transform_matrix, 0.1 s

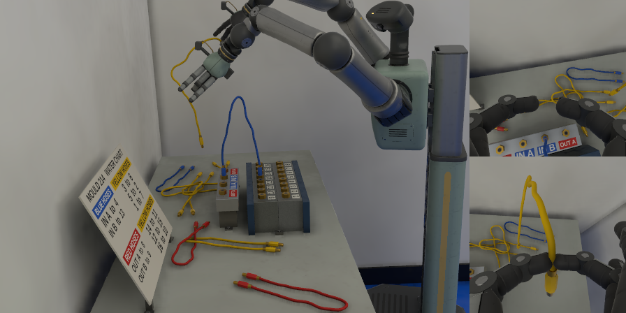R 671 48 510, 71 0 -70, 27 -93 27, 0, tips 0 -5 129, 23 78 145, 0 13 128, -23 78 145. L 672 337 402, 70 -1 -71, 0 -100 1, 16, tips 0 18 129, 23 -102 129, 0 -16 131, -23 -101 131. Base. Camera 43 2005 726, 28 -91 -30, -96 -28 -5
right matrix: 0.652 0.266 0.710 0.671 0.377 -0.926 0.001 0.048 0.658 0.266 -0.705 0.510; gripper: 0.000; thumb: 0.000 -0.005 0.129; index: 0.023 0.078 0.145; middle: 0.000 0.013 0.128; ring: -0.023 0.078 0.145
left matrix: 0.710 -0.003 0.704 0.672 0.003 -1.000 -0.007 0.337 0.704 0.007 -0.710 0.402; gripper: 0.016; thumb: 0.000 0.018 0.129; index: 0.023 -0.102 0.129; middle: 0.000 -0.016 0.131; ring: -0.023 -0.101 0.131
base: 0.000 0.000 0.000

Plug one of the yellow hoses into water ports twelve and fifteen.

right matrix: 0.651 0.266 0.711 0.671 0.377 -0.926 0.001 0.048 0.658 0.267 -0.704 0.511; thumb: 0.000 0.012 0.115; middle: 0.000 -0.011 0.112
left gripper: 0.017; index: 0.023 -0.103 0.129; middle: 0.000 -0.017 0.131; ring: -0.023 -0.103 0.129
